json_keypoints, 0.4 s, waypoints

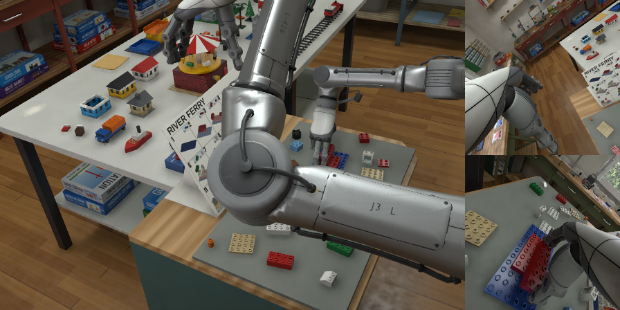R 578 -501 53, -1 -3 -100, -1 100 -3, 89, tips 10 -4 133, 27 101 135, 7 101 135, -11 47 60. L 673 -4 599, 0 0 -100, -100 0 0, 104, tips 9 10 133, 25 -112 135, 6 -113 135, -11 -113 131. Base. Camera 293 661 957, 37 -71 -60, -90 -42 -6
{"right": {"points": [579.1, -497.1, 173.0, 578.9, -555.4, 54.8, 577.5, -446.3, 51.4], "thumb": [9.7, -4.3, 133.2], "index": [27.3, 101.4, 134.8], "middle": [7.3, 100.7, 135.4], "ring": [-10.8, 47.0, 60.0]}, "left": {"points": [673.2, -4.5, 719.2, 611.3, -4.3, 599.2, 735.0, -4.3, 599.1], "thumb": [8.8, 9.9, 133.1], "index": [24.9, -112.5, 134.8], "middle": [6.5, -112.5, 135.3], "ring": [-11.4, -113.3, 131.3]}, "base": [0.0, 0.0, 0.000]}

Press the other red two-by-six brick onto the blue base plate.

{"right": {"points": [579.5, -491.0, 175.4, 579.7, -546.6, 59.0, 579.3, -452.7, 52.3], "thumb": [10.8, 23.6, 134.5], "index": [24.6, 90.4, 136.2], "middle": [6.3, 93.8, 134.9], "ring": [-10.8, 46.4, 60.2]}, "left": {"points": [675.7, -5.2, 718.3, 613.7, -5.1, 598.4, 737.4, -5.1, 598.2]}, "base": [0.0, 0.1, 0.001]}
